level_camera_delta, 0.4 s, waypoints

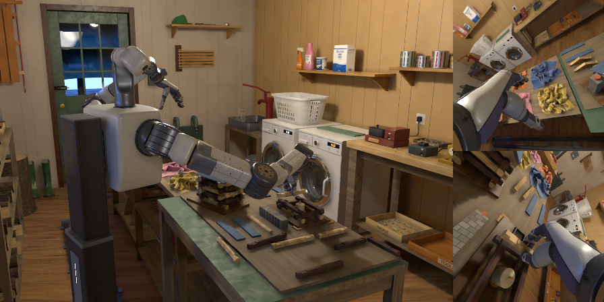R 278 580 1678, 20 97 10, -41 0 91, 13, tips 15 33 124, 24 60 126, 6 61 125, -10 42 56, -22 42 51. L -269 249 2001, 0 100 0, -77 0 -64, 96, tips 15 12 123, 21 -106 124, 4 -106 125, -13 -107 122, -28 -104 102. Base. Camera 685, 0 23 97, 100 0 0

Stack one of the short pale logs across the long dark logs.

R500502500500500499487t501515495i499492498m500493497r500500501l500500500 L500500499 B500500500
